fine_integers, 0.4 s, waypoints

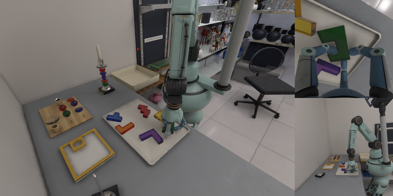R 285 156 17, 0 0 -100, 13 99 0, 30, tips 0 -26 133, 18 11 132, -19 12 132. Base. Camera 686 435 542, -55 -61 -57, -74 68 -2
28502,15627,1688,-2084,-31336,24,3027,0,-2562,13287,1788,1141,13214,-1938,1156,13242,0,0,0

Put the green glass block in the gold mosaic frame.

31476,14606,6891,-5067,-31665,-846,1527,0,-1176,12410,301,15,12119,-320,48,12034,-5,1,0
